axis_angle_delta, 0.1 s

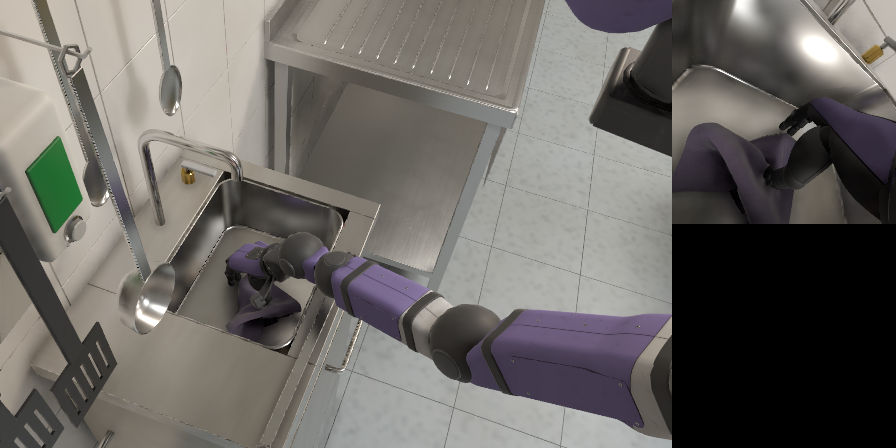R 633 -164 783, 0 0 -100, 98 -19 -1, 60, tips 15 10 122, 24 85 123, 6 85 123, -9 31 78, -18 32 70. Base. Camera 248 362 1819, 24 -57 -78, -88 -48 8

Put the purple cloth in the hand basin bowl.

position: 0.0 0.0 -0.1; thumb: -0.1 0.0 0.0; index: 0.0 0.0 0.0; middle: 0.0 0.0 0.0; ring: 0.0 0.0 -0.1; little: 0.0 0.0 0.1
base: 0.0 0.0 0.0
